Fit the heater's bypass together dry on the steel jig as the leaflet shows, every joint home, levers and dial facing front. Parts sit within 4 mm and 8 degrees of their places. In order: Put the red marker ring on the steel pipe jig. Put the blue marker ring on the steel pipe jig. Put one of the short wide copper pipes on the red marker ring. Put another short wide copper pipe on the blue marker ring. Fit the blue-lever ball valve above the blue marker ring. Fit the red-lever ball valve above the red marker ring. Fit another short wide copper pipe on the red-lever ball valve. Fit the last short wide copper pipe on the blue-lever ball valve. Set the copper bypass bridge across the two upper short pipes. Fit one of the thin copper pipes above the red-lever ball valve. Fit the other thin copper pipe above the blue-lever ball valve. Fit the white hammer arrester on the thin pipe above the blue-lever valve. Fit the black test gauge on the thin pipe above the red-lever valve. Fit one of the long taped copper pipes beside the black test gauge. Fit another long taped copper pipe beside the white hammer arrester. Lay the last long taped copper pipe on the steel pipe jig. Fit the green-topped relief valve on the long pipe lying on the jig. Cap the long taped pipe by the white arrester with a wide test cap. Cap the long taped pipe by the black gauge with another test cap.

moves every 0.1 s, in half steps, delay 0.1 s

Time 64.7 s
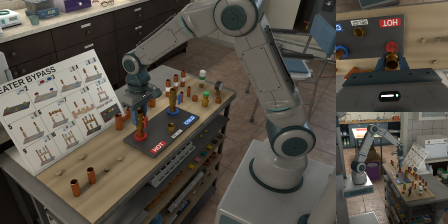C534 R478648451501600501440501420033e539538414

R500506500
hold
hold
R500506500500500500512
hold
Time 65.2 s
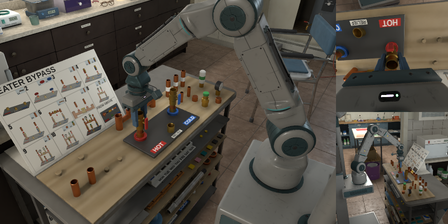C534 R478649451501600501440501420033e539538414

hold
hold
R500486500
R500462500
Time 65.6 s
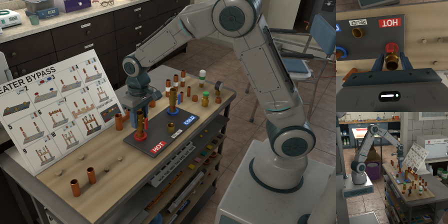C534 R478649451501600501440501420045e539538414

R499442498
R498434494
R486444482
R474460463
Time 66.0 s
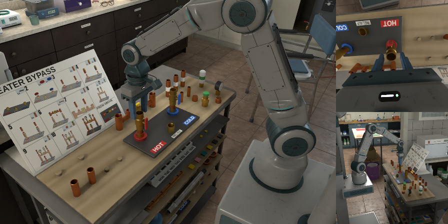C534 R477638450500600501440501420045e544536413

R459480441499500498497
R447494422e474512469
R439506410e466518464
R439516408e462522466
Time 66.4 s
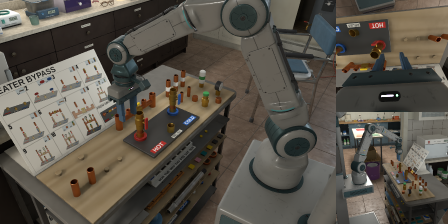C534 R468634437501600501440501420042e542536409

R439522410e458526467
R438524411
R437524409
R439526410
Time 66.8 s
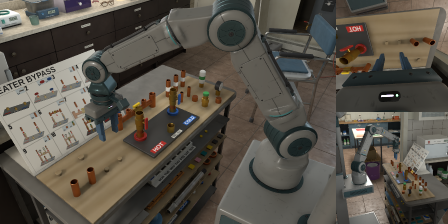C534 R455638418502600501440502420042e533542401

R440530412
R440532412
R442534418498500501500
R447536424
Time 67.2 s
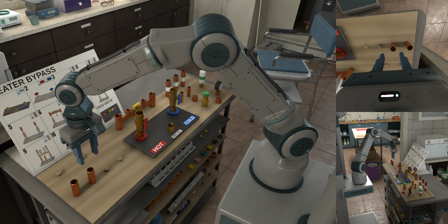C534 R442645400502600501440502420042e524550394

R460534441
R477532464
R489524485
R497512497
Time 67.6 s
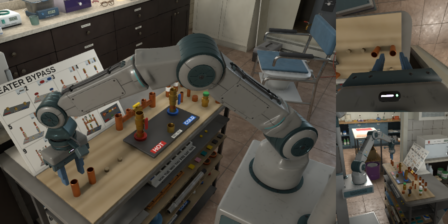C534 R435652389501600501440501420042e516560389

hold
hold
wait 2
R500516500
R500532500
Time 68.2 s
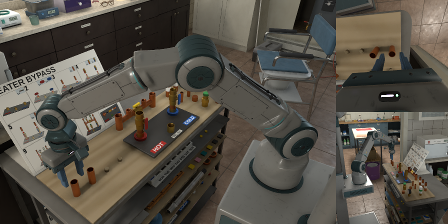C534 R434653389501600500440501420042e515560389

R500542500
R501540502
R501528502
R500516500
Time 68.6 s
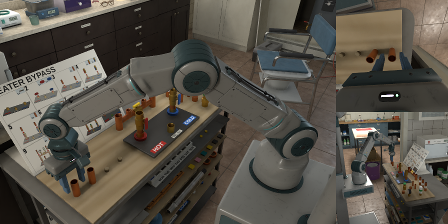C534 R434660389501600500440501420042e513563388

hold
R500502500
R500500500501502502460
R500500500500502500460
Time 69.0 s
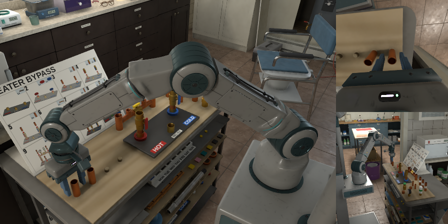C534 R434662389501600500440501420042e513564388

R500498500500500500469
hold
hold
hold
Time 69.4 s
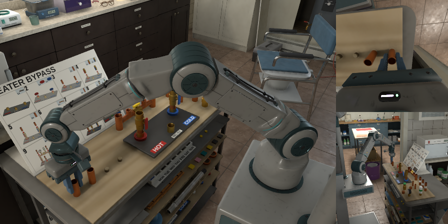C534 R434662389501600501440501420022e513563388

hold
R501484502
R503464503
R509436511
R516422524
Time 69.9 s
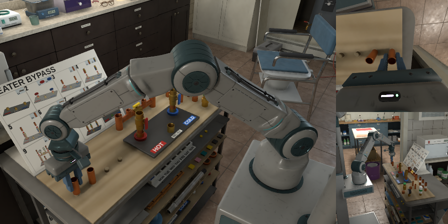C534 R435657389501600501440501420022e515560389

R523426536
R532440545
R542454561
R553462578
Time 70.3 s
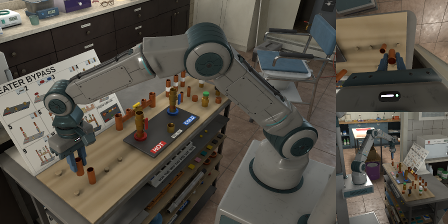C534 R440643397501600500440501420022e523551394

R560466588e548456528
R562466589
R562468587
R560468588
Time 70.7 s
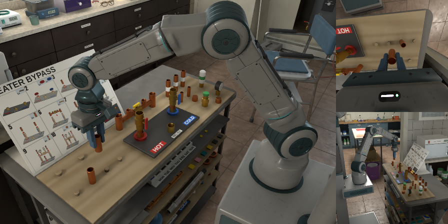C534 R453636415500600500440500420022e534542400

R560468588
R562466587
R562468589
R560470588
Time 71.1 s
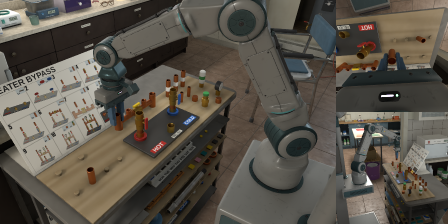C534 R465629433501600500440500420022e543536407

R554480579
R548490569
R532504547
R518514527
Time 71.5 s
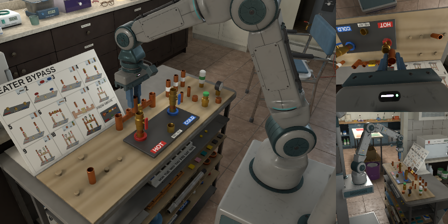C534 R475626448501600500440500420022e548534411

R506514510
hold
hold
hold
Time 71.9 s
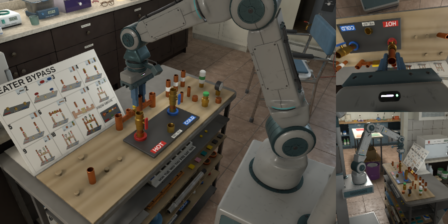C534 R478628451501600500440501420022e548534412

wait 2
R500508500501500502500
R498518501
R500522500
R500522500
